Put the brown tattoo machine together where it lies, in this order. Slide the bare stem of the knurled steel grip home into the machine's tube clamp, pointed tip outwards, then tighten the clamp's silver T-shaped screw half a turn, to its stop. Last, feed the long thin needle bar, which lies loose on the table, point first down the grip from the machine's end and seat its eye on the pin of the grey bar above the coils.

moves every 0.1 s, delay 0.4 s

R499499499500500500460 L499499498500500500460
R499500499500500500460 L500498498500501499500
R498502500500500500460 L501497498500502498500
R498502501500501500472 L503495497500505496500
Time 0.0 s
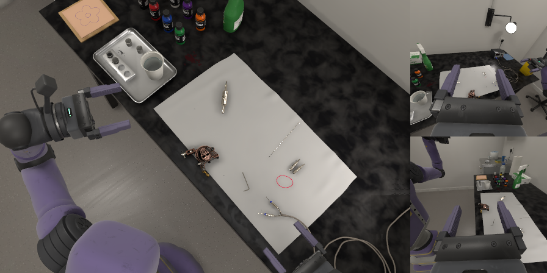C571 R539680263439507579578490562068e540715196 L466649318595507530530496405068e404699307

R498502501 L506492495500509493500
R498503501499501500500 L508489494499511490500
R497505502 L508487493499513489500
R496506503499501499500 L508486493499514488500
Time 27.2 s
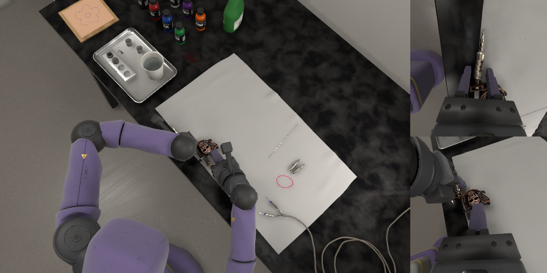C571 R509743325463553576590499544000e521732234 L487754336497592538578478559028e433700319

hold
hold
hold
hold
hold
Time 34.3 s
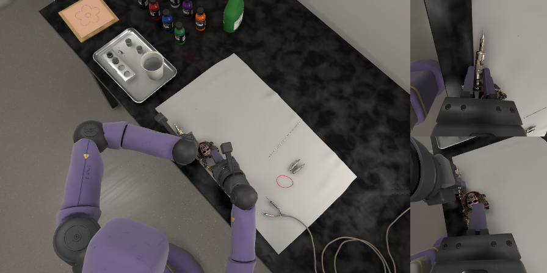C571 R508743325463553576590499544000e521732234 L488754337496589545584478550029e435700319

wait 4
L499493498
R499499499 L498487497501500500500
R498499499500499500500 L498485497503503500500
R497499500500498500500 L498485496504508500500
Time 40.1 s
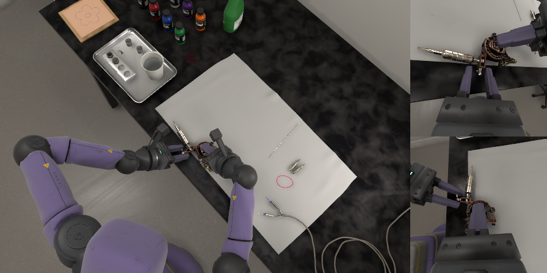C571 R502746330447558561576500565000e517722245 L488753328577557528550473418024e403697309

L500499499497500499500
hold
hold
hold
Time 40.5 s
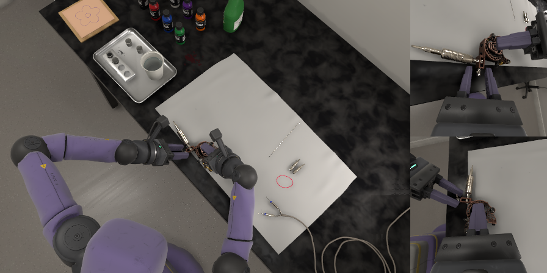C571 R502746330447558561576500565000e517722245 L488752328579558518547461421024e403697309

hold
hold
L500501497
L500501497500501500500
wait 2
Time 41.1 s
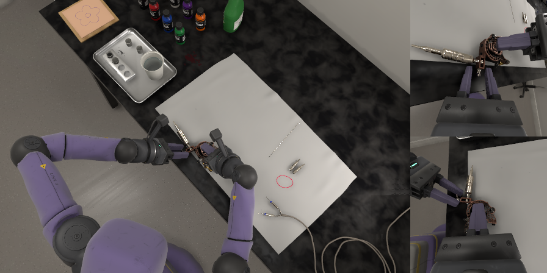C571 R502746330447558561576500565000e517722245 L488752328579558518547460421024e403697309

hold
L501499498500500500496
hold
L500500498
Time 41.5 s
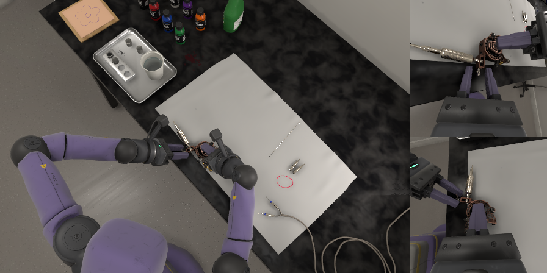C571 R502746330447558561576500565000e517722245 L488752328579558517546460421024e403697309

hold
L500500498500500500496
hold
L500499498500500500496
hold
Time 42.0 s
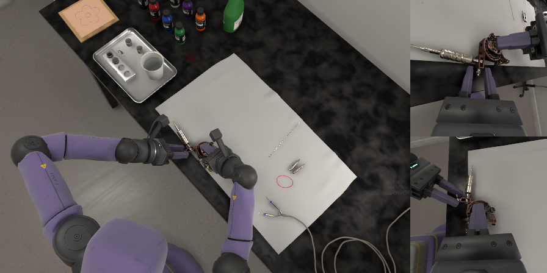C571 R502746330447558561576500565000e517722245 L488752328579558517546460421020e403697309

L500500499500500500497
hold
L500500499500500500497
hold
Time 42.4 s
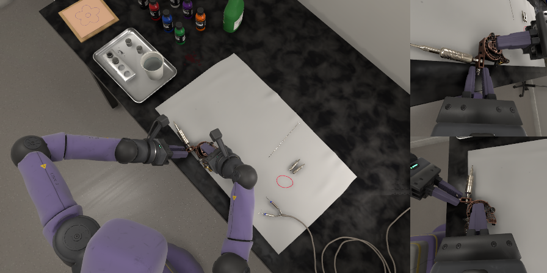C571 R502746330447558561576500565000e517722245 L488752328579558517546460421012e403697309

hold
L501500498503500503500
L501500498507500505500
L501500498511500506500
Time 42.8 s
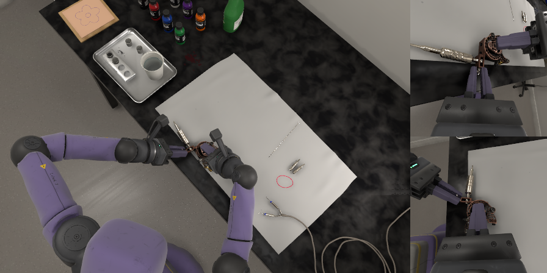C571 R502746330447558561576500565000e517722245 L488752328580558516546459421007e403697309

L500501498514500508500
L500501498514500509500
L500501499514500509500
L500502499515500509500
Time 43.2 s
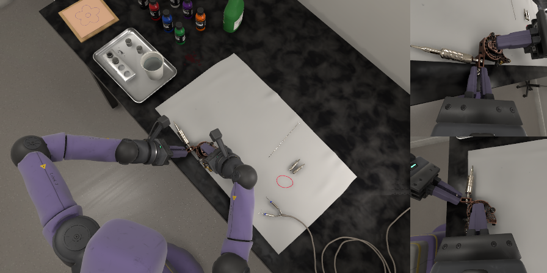C571 R502746330447558561576500565000e517722245 L488752328576561522548470417007e403697309

L500502499515500509500
L500502499514500510500
L500502499514501510500
L500503500515501510500
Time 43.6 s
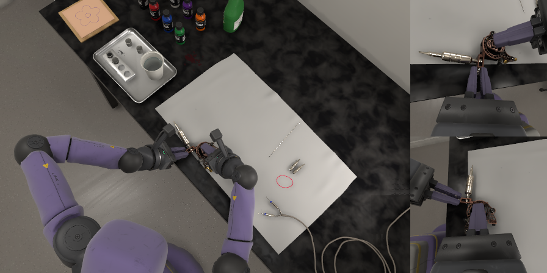C571 R502746330447558561576500565000e517722245 L488752327569563535551492414007e405698310

L500503500515500510500
L500503500514499510500
L500503500514499511500
L500503500515500511500
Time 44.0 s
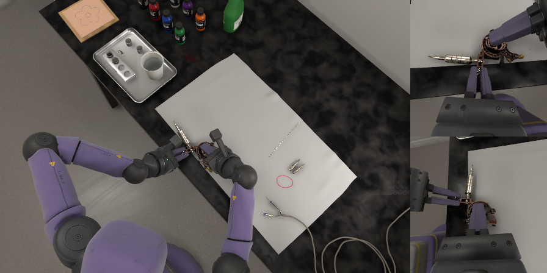C571 R502746330447558561576500565000e517721245 L488751327561562549550518415007e410700313

L500503500515500511500
L500502500514499511500
L499502501514499510500e520506505
L500502501514500509500
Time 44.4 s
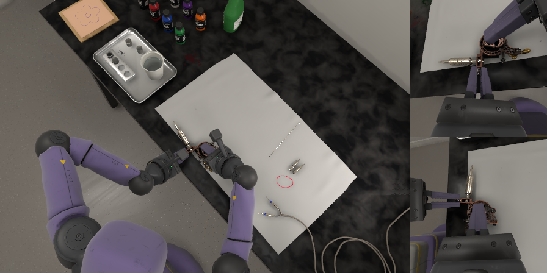C571 R502746330447558561576500565000e517721245 L489752327553557563547542422007e416703315

L500501500514500509500
L500500499511500507500
L500500499507500505500
hold
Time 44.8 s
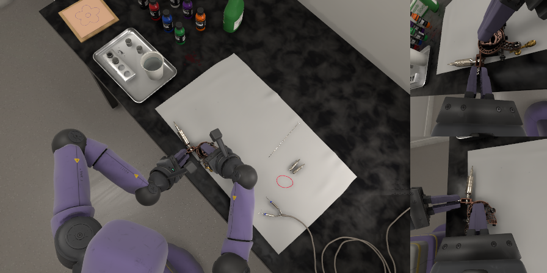C571 R502746330447558561576500565000e517722245 L489752327545548575539565435007e424706317

L500500499501499501500
hold
L499500499500500500500
hold
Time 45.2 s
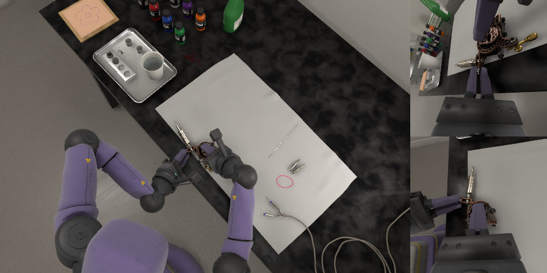C571 R502746330447558561576500565000e517722245 L489752327542541581533577445007e428708317

hold
L500499499500500500506
hold
hold
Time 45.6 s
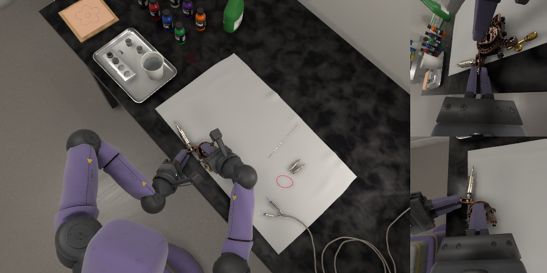C571 R502746330447558561576500565000e517722245 L489752327541541581533577445007e428708317

hold
hold
L498497495
L496495492499500499500
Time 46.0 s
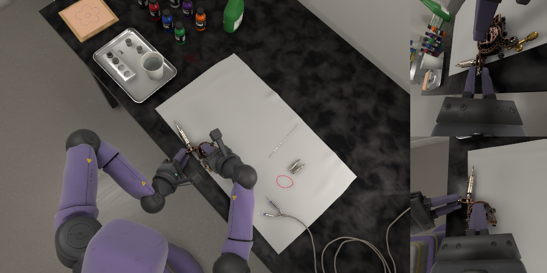C571 R501746330447558561576500565000e517722245 L489752327541541581533577445012e428708317

L496495493497500497500
L498496495494500494500
L499497497491500491500
L499497499489499489500
L499497500487500487500
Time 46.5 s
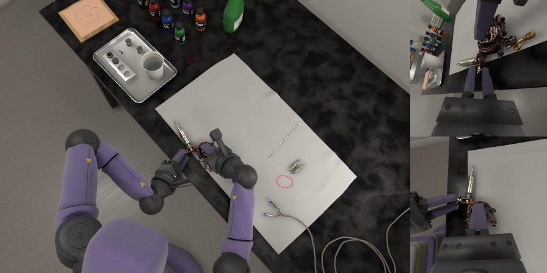C571 R502746330447558561576500565000e517722245 L487751325542542580534575443013e427708317

L500497500487500487500
L500497500487500487500
L500497500487500487500
L499497500487500488500
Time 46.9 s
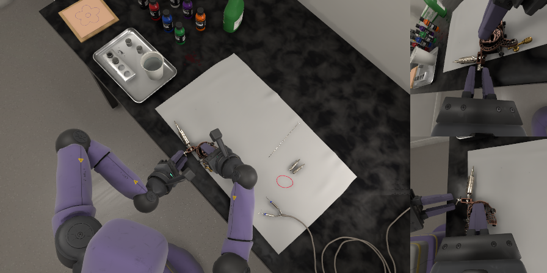C571 R502746330447558561576500565000e517722245 L487750325548547574544561434013e419705316

L500497500487500488500
L500497500488500488500
L500497500489500488500
L500497500490500490500
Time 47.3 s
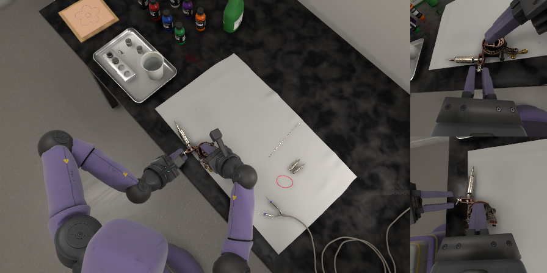C571 R502746330447558561576500565000e517722245 L487749325559551563555532423013e411702313

L501497500492500492500
L503498502495500495500
L505499503497500497500
L504502501
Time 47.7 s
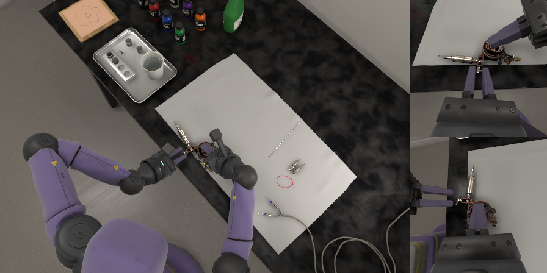C571 R502746330447558561576500565000e517722245 L487748326567551554559508419013e406699310

L502504499
L501504498
L500504498
hold
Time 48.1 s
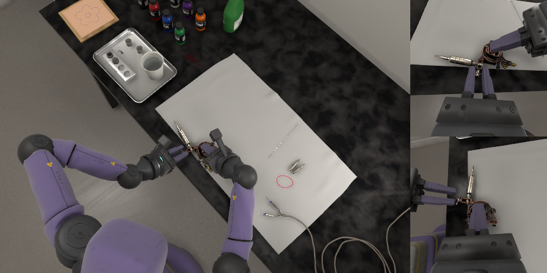C571 R502746330447558561576500565000e517722245 L489748327570550551559500419013e406699311

hold
L498496497
L497491496
L497489496
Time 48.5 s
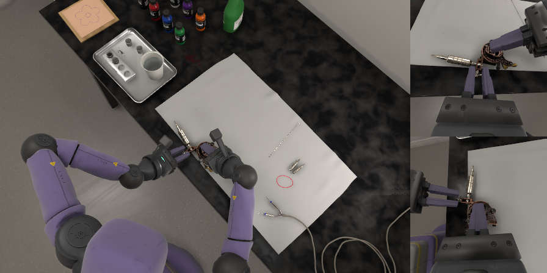C571 R502746330447558561576500565000e517722245 L489749327570549551559500419013e407700311

L498491496
L499495498
hold
L500499499
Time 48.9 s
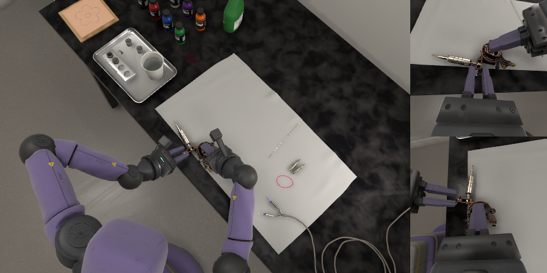C571 R502746330447558561576500565000e517722245 L488746326570550551559500419013e405699310

hold
hold
hold
hold
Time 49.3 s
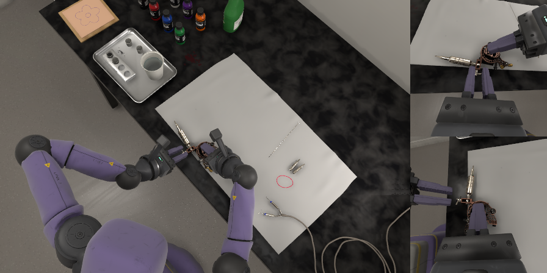C571 R502746330447558561576500565000e517722245 L488745326570550551559500419013e404698310

L500499499
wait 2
R500497497
R500492497 L500498499
R503487494500501499500 L501494499
R508486489 L502490498
R515491482500502500500 L508486498500499501500
R522496476500502500500 L514486499499499502500
R529499471500503500500 L522491499497498503500
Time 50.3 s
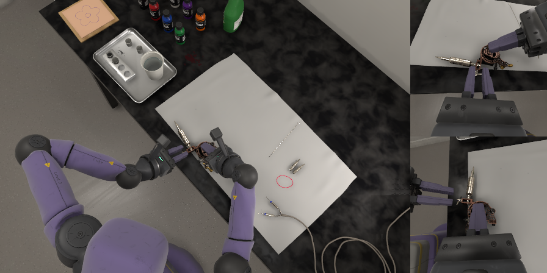C571 R502743329448559561576500565000e519722244 L488744326570550551559500419013e404698309

R533500467499504500500 L529498499496496505500e538502519
R535499465499503500500 L537503500494495506500
R535499465499503500500 L542504500493494507500
R535499465499504499500 L545503499493494508500
